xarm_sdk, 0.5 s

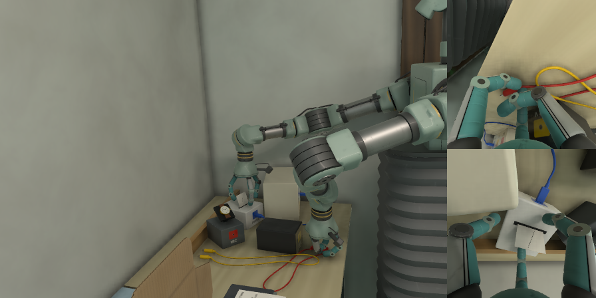R 658 -166 92, 3 4 -100, 53 85 5, 81, tips 0 -49 147, 41 24 146, -42 25 146. L 376 70 1, 2 -19 -98, 47 87 -16, 16, tips 0 -28 101, 9 -4 131, -9 -3 131. Base. Camera 338 1173 625, 28 -93 -24, -96 -26 -8
right.set_servo_cartesian([657.5, -165.8, 91.8, 177.3, 0.1, 148.1])
right.set_gripper_position(483)
right.move_thumb(0.0, -48.5, 146.7)
right.move_index(41.3, 24.0, 146.4)
right.move_middle(-42.2, 24.6, 146.3)
left.set_servo_cartesian([376.2, 69.8, 1.1, -170.8, 6.0, 152.6])
left.set_gripper_position(93)
left.move_thumb(0.0, -28.1, 100.9)
left.move_index(9.0, -3.7, 131.4)
left.move_middle(-9.0, -3.3, 131.2)
base.move(0.0, 0.0, 0.0)

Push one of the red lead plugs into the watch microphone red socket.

right.set_servo_cartesian([657.6, -165.7, 91.8, 177.3, 0.0, 148.1])
right.set_gripper_position(485)
right.move_thumb(0.0, -48.0, 146.3)
right.move_index(41.4, 24.6, 146.4)
right.move_middle(-41.9, 24.5, 146.3)
left.set_gripper_position(3)
left.move_thumb(0.0, -27.6, 98.7)
left.move_index(2.9, -2.4, 127.5)
left.move_middle(-2.1, -1.9, 127.7)
